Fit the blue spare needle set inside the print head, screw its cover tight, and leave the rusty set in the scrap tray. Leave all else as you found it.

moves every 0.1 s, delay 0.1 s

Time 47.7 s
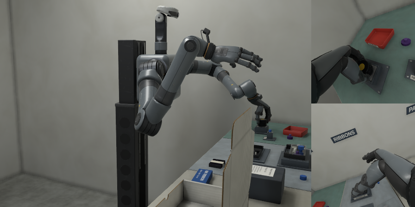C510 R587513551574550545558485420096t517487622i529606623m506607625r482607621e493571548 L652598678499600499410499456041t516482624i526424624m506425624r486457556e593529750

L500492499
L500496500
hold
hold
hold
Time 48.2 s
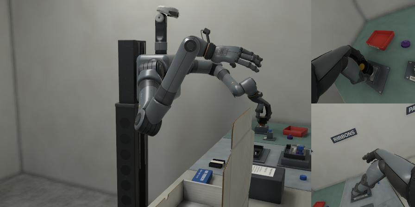C510 R587513550574550545558485420096t517487622i529606623m506607625r482607621e493571548 L652595677499600500410499456041t517482624i526424624m506425624r486457556e594528749

L500494500
L501486501501500499500
L505479504
L512476509
L524483517e497487505
L535493525
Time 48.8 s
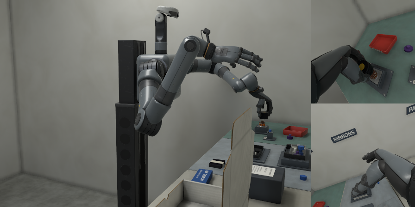C510 R587513550574550545558485420096t517487622i529606623m506607625r482607621e493571548 L654587679500600501410501456041t517482624i526424624m506425624r486457556e593525751

L540501529
L540507530
L534519525
L527530520
L517536513
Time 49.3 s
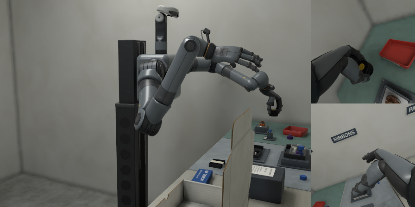C510 R587513551574550545558485420096t517487622i529606623m506607625r482607621e493571548 L674589694500600501410500456041t517482624i526424624m506425624r486457556e592524751

L508534507e502514495
L502527502e503509495
L500518500
L499509500
hold
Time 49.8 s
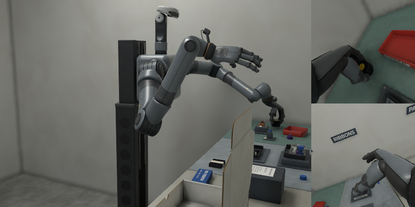C510 R587513551574550545558485420096t517487622i529606623m506607625r482607621e494572548 L679604697500600501410500456041t517482624i526424624m506425624r486457556e594531749

hold
hold
L500501500
L500503499
L499505499
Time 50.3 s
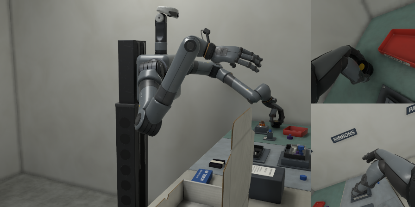C510 R587513550574550545558485420096t517487622i529606623m506607625r482607621e494572548 L679605697500600501410500456041t517482624i526424624m506425624r486457556e594531749

L499505500
L500504500
L500504499
L500505499
L500499500t504479496
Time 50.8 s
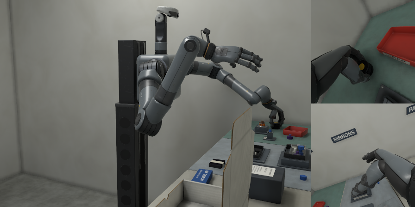C510 R587513550574550545558485420096t517487622i529606623m506607625r482607621e494572548 L679608697500600501410501456041t516482624i526424624m506425624r486457556e594532748

hold
L500500500
hold
hold
hold
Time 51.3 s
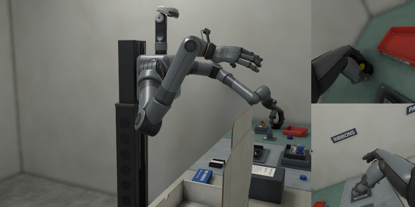C510 R587513550574550545558485420096t517487622i529606623m506607625r482607621e494572548 L679607697500600501410500456041t518482624i526424624m506425624r486457556e594532748

Lt501483497i499509499m500507499
L500500500500499500500t500493499i500503500m500503500
L500500500500498500500t500501500i500499500m500499500
L500499500
L500494500500499499500t500502500i500499500m500498500
L500487500500500498500t500502500i500498500m500498500
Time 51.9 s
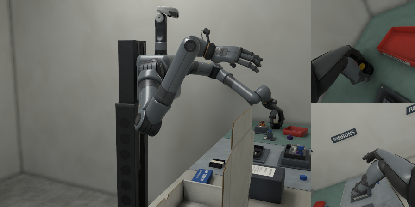C510 R587513550574550545558485420096t517487622i529606623m506607625r482607621e494572548 L679607697500600501411500454044t518484624i526422625m506423625r486457556e594532748

L499478499501501498500t500506500i500495500m500495500r500500501
L497470498501501498500t500506500i501494500m500494500r500501505
L491465494501501497500t499504500i500497500m500496500
L483465488501501497500r500501505
L474474481501501498500r500501505e497488505
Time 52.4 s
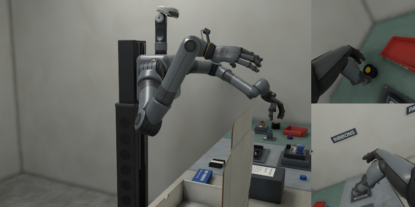C510 R587513550574550545558485420096t517487622i529606623m506607625r482607621e494572548 L677595696504600502411505455056t518490624i527417625m506417625r487458560e593527751

L466487477r500501505e500493501
L463495474r500501504e502498498
L463499474e502501497
L467501476e505504494
L473502481e505504493
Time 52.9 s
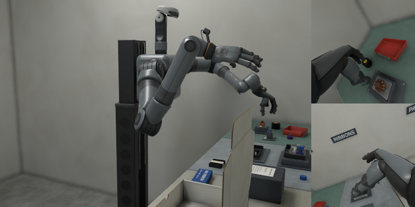C510 R587513550574550545558485420096t517487622i529606623m506607625r482607621e493571548 L659587684507600503410507456056t517490624i527417625m506417625r487460566e592524752

L483506488
L493510495
L498509499
hold
L500500500
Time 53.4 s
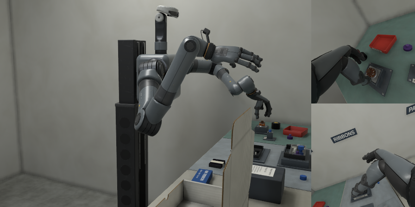C510 R587513551574550545558485420096t517487622i529606623m506607625r482607621e493571548 L651590678506600503410507456056t517490624i527417625m506417625r487460566e593527750

hold
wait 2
L500501500t500495500i499505500m500506500
L499503499t500489500i499511500m500511500
L499505499t500489500i499512500m500512500
L500505500t500489500i499512500m500513500
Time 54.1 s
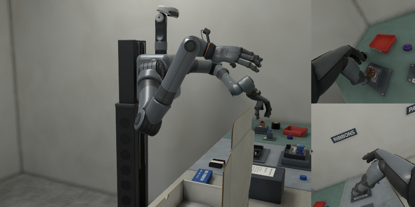C510 R587513550574550545558485420096t517487622i529606623m506607625r482607621e493571548 L651591678506600503410507456047t517486624i526422625m506422625r487460566e594527750

L500505500t500490500i499505500m500506500
L500505500t500491500i499506500m500506500
L500505500t500496500i500504500
L500505500t500499499i500502499m500502499
L500505500t501491497i500506498m500505498r500500498
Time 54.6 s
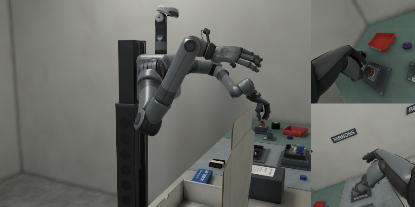C510 R587513550574550545558485420096t517487622i529606623m506607625r482607621e493571548 L651593678506600503410507456021t517472624i525434625m506435625r487460566e594529749

L500505500t500499500i500501500m500501500r500500501
L500505500r500500501
L500505500t499503501m500498501r500500501
L499505500
L499505500
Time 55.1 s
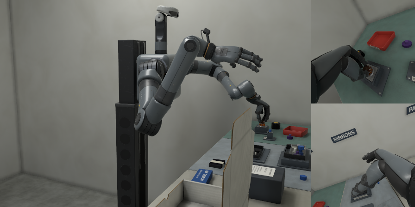C510 R587513550574550545558485420096t517487622i529606623m506607625r482607621e493571548 L651596678506600503410507456017t517470624i525436625m506437625r487460567e594530749

L500505501
L500500500
hold
hold
hold
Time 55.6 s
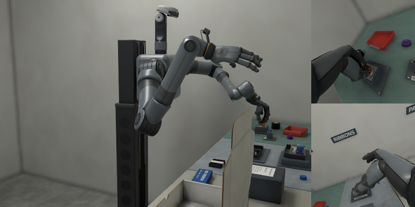C510 R587513550574550545558485420096t517487622i529606623m506607625r482607621e493571548 L651597677506600503410507456017t517470623i525436625m506436625r487460567e594531749

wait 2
L500500501t500496500i500504500m500504500
Lt500495500i500505500m500505500
Li500505500m500505500
Lt500496500i499505500m500505500
Lt500496500i500501500m500505500
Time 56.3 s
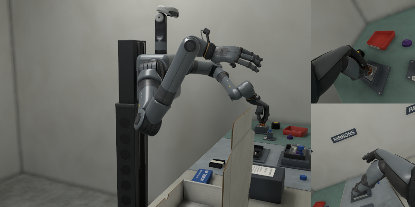C510 R587513550574550545558485420096t517487622i529606623m506607625r482607621e493571548 L651597678506600503410507456009t517466623i525440625m506441625r487460567e594530749

Lt500501500m500505500
Lt501496499i500504499m500501499
Lt501491497i499506498m500503498r500500498
Lt501487496i499507498m500503497r500500497
Lt502487496m500504498
Lt502487496r500500497
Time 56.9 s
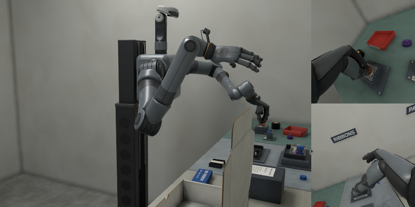C510 R587513550574550545558485420096t517487622i529606623m506607625r482607621e493571548 L651597678506600503410507456007t516466624i524442625m506444624r487460565e594530749

Lt502486496i499507498m500505498r500500497
hold
Lr500500497
hold
L500499500
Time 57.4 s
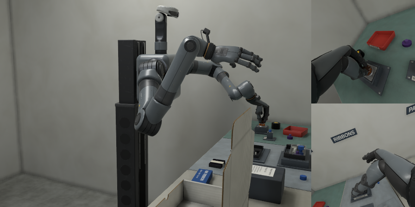C510 R587513550574550545558485420096t517487622i529606623m506607625r482607621e493571548 L651597678506600503410507456006t516465624i524442625m506444624r487460560e594530749

L500495500r500499497
L501489500
L501481500
L502474499500500499500
L509471498498499497500t503486495m500504498r500499499
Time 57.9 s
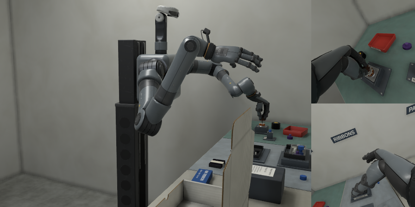C510 R587513550574550545558485420096t517487622i529606623m506607625r482607621e493571548 L651591678506600503410507456006t516465624i524442625m506444624r487459557e593529750

L519474496494497495500
L530486494490496493500
L538497493487495491500e504504494
L541501492486494489500e504508493
L541501492485494489500e505511491
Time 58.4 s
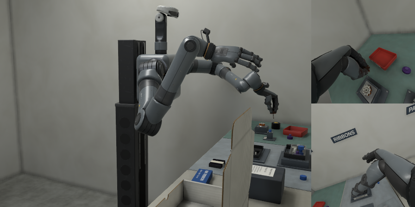C510 R587513550574550545558485420096t517487622i529606623m506607625r482607621e493571548 L666582674519597488415510448005t517464623i524442625m506444624r486458556e594527749

L541502492485495489500e505513490
L541506492486495488500e505516488
L537516492486495489500
L530526494487495491500
L518528497492497493500t502488496i499508497
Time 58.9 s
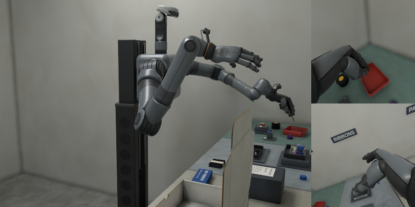C510 R587513550574550545558485420096t517487622i529606623m506607625r482607621e493571549 L689586669539586466423510437005t517464623i524442625m506444624r486458556e597535743

L507525498496498496500
L502517499498499498500
L501508500
L500503500499500499500
hold
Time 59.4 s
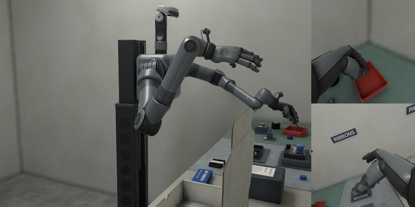C510 R587513550574550545558485420096t517487622i529606623m506607625r482607621e493571549 L693595668545581462425511435005t517464623i524442625m506444624r486458556e597543740

hold
hold
L499501500
L498503500
L497505500
L497505500500501501500
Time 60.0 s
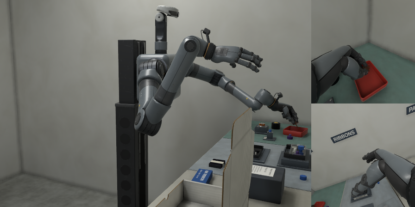C510 R587513550574550545558485420096t517487622i529606623m506607625r482607621e493571549 L692596668545581462425511434005t517464623i524442625m506444624r486458556e596543740

L497505500e501497501
L498506501
L500505500
L500506500
L500506500
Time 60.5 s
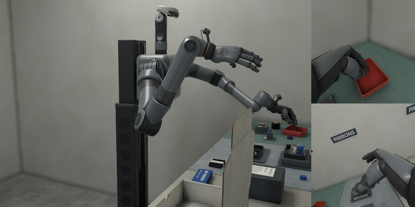C510 R587513550574550545558485420096t517487622i529606623m506607625r482607621e493571548 L691599668544581461425510435005t517464623i524442625m506444624r486458556e596543740

L500505500
L500505500
L500506501m500503499
L500506501
L500505500
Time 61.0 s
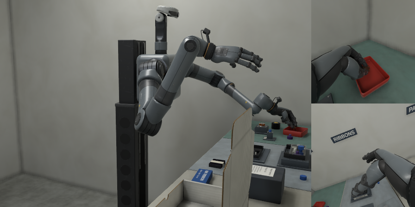C510 R587513550574550545558485420096t517487622i529606623m506607625r482607621e493571548 L691602668544581461425510435005t517464623i524442625m506444624r486458556e596545739

L500500500t501490497m500502499
Lt501488496m500503499
L500500500
Lt502488496
hold
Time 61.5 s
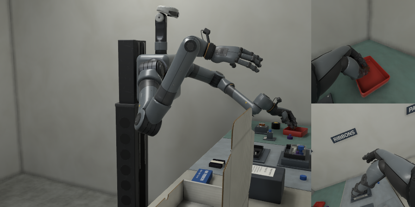C510 R587513550574550545558485420096t517487622i529606623m506607625r482607621e493571548 L691603668544581461425510435005t516464623i524442625m506444625r486458556e596545739

hold
Lt502489496
L500500500500499500500t501495498i500504498m500502499
Lt500501500i500499500m500499500
L500500499500498500500
Lt500501500i500498500m500498500
L500499500500499500500t500502500i500498500m500497500
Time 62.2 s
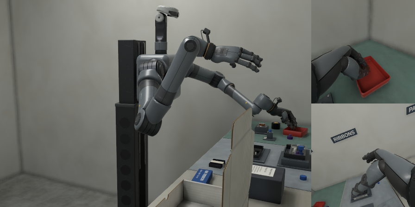C510 R587513550574550545558485420096t517487622i529606623m506607625r482607621e493571548 L691603668545581462426510434008t516466623i525441625m506443625r486458556e596546739

L499498501500498500500t500503500i500497500m500496500
L498493501501499500500t500509500i501491500m500489500r500501504
L497486502t501513500i501487500m500486500r500501505
L494476504502501502500t501512500i501488500m500487500r500501505
L489468502504502504500r500501506
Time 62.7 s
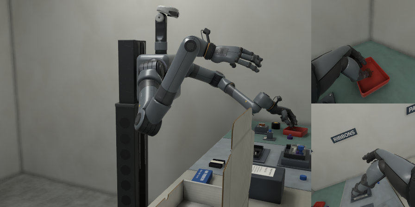C510 R587513550574550545558485420096t517487622i529606623m506607625r482607621e493571548 L690600669545581464427510433025t516474623i525432625m506433624r487459559e596545739

L478467493507503505500r500501505e503478506
L468472482510504507500r500501504
L462483473512505509500r500500502
L459494467512506510500
L458499464512506510500e512496475
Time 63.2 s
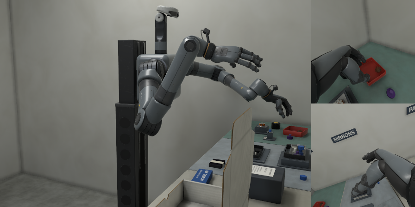C510 R587513551574550545558485420096t517487622i529606623m506607625r482607621e493571548 L677585663534590474422511439040t517481623i526425625m506425625r487460566e598536741

L458500464512506510500
L459500465512506509500
L460503466512505509500
L467510472512505509500
L478518480510504508500e505502472
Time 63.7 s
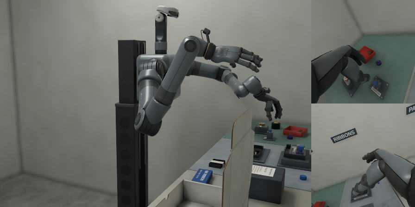C510 R587513550574550545558485420096t517487622i529606623m506607625r482607621e493571548 L653586645515598492414510450040t517482623i526425625m506425625r487460566e603536725

L489520490507503506500e502503483
L496516496504502503500
L499510500
hold
hold
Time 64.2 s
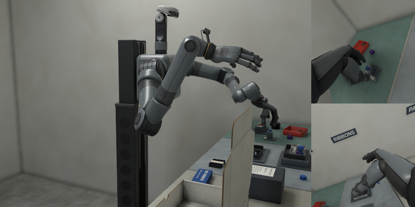C510 R587513550574550545558485420096t517487622i529606623m506607625r482607621e493571548 L647594640507600504411507456040t517482623i526425625m506425625r487460566e605538717

hold
hold
L501501501t500494500i499506500m500506500
L503502501t500489500i499511500m500511500
L504503502t500497500i500502500m500501500
L504503502500501501500t500493499i500504499m500503499r500500498
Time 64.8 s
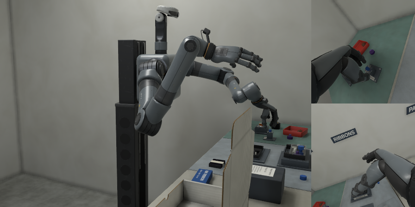C510 R587513550574550545558485420096t517487622i529606623m506607625r482607621e493571548 L647595640507600503411507455030t517477623i526430625m506430625r487460566e605538717

L504503502t500498500i500503500m500504500r500500501
L504504502m500505500r500500501
L502505502t500498500i500503500m500504500
L501505501t500497499i500502499
L500505500t501492499i500504499m500503499r500500497
